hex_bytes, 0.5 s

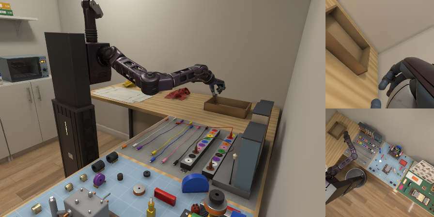R 315 299 1041, 38 92 -4, 70 -26 67, 8, tips 15 25 90, 15 55 92, 5 36 62, -9 34 55, -18 34 49. Base. Camera 490, 1 35 94, 100 -3 0

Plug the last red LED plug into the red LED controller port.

D7F352BCCBC1E253D9E49800800800800800800800800800800800800800800800800800800
